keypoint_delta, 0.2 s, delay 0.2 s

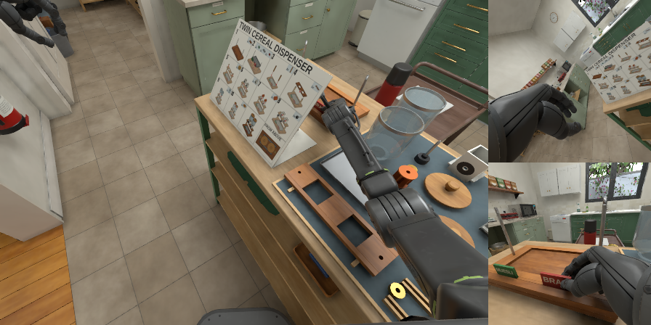R 286 509 638, -28 69 67, 86 -12 49, 0, tips 13 34 104, 19 45 105, 5 44 104, -9 36 47, -18 35 43. L -348 179 431, 10 93 36, -47 36 -81, 16, tips 13 -25 105, 20 -53 105, 5 -54 106, -8 -34 55, -18 -33 50. Base. Head -2 52. Camera 561, 0 79 61, 100 0 0

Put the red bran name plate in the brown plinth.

R501503499498500501498500501t505537476i495478488m498482488r500500500l501499501 L500500500497501496502498503t500500500i500500500m500500500r500500500l500500500
